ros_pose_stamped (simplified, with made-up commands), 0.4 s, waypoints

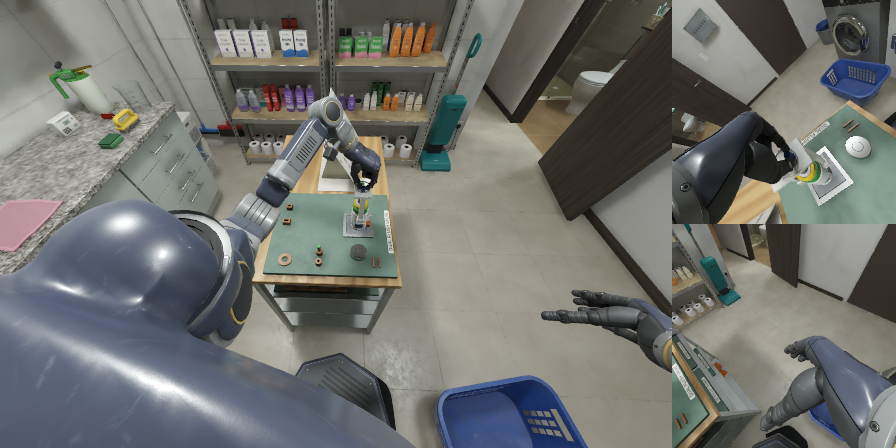R 436 -262 300, 17 57 -80, 79 -57 -23, 96, tips 15 -12 123, 21 106 124, 4 106 125, -13 107 122, -28 104 102. L 572 229 246, 0 0 -100, -39 92 0, 1, tips 15 -35 124, 16 -59 125, 7 -45 63, -10 -43 56, -22 -41 51. Head 32 53. Camera 103 33 728, 50 32 -80, 53 -85 -1
right_pose: {position: {x: 0.4357, y: -0.2622, z: 0.2995}, orientation: {x: -0.860, y: -0.402, z: -0.209, w: 0.233}}
right_gripper: {position: 0.0960}
right_thumb: {thumb_x: 0.0149, thumb_y: -0.0120, thumb_z: 0.1231}
right_index: {index_x: 0.0211, index_y: 0.1056, index_z: 0.1242}
right_middle: {middle_x: 0.0039, middle_y: 0.1063, middle_z: 0.1253}
right_ring: {ring_x: -0.0125, ring_y: 0.1067, ring_z: 0.1216}
right_little: {little_x: -0.0282, little_y: 0.1044, little_z: 0.1022}
left_pose: {position: {x: 0.5723, y: 0.2292, z: 0.2463}, orientation: {x: -0.201, y: 0.980, z: 0.001, w: 0.001}}
left_gripper: {position: 0.0015}
left_thumb: {thumb_x: 0.0152, thumb_y: -0.0354, thumb_z: 0.1238}
left_index: {index_x: 0.0158, index_y: -0.0585, index_z: 0.1249}
left_middle: {middle_x: 0.0068, middle_y: -0.0453, middle_z: 0.0629}
left_ring: {ring_x: -0.0101, ring_y: -0.0431, ring_z: 0.0559}
left_little: {little_x: -0.0219, little_y: -0.0415, little_z: 0.0510}
head: {pan: 0.558, tilt: 0.929}

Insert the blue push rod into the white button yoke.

right_pose: {position: {x: 0.4356, y: -0.2622, z: 0.2995}, orientation: {x: -0.860, y: -0.402, z: -0.209, w: 0.233}}
left_pose: {position: {x: 0.5730, y: 0.2288, z: 0.2425}, orientation: {x: -0.201, y: 0.980, z: 0.001, w: 0.001}}
left_gripper: {position: 0.0006}
left_thumb: {thumb_x: 0.0160, thumb_y: -0.0455, thumb_z: 0.1207}
left_index: {index_x: 0.0168, index_y: -0.0494, index_z: 0.1219}
left_middle: {middle_x: 0.0068, middle_y: -0.0454, middle_z: 0.0630}
left_ring: {ring_x: -0.0102, ring_y: -0.0434, ring_z: 0.0557}
left_little: {little_x: -0.0215, little_y: -0.0415, little_z: 0.0511}
